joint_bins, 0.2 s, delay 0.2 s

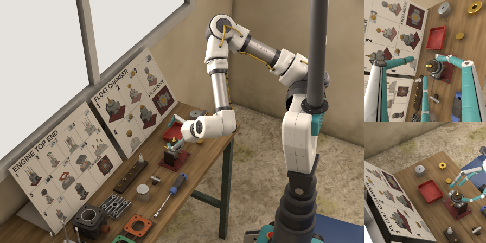R joints 123 0 -118 129 76 -96 -22, 519 15 136, 61 -40 -68, -58 37 -73, 72, tips 0 -42 199, 37 21 199, -36 21 199. Torso joints 265. Camera -106 1427 1544, 29 -70 -65, -93 -38 -1

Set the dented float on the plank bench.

127 128 127 128 127 128 128 104 128 128 128 128 128 128 128 128 128 128
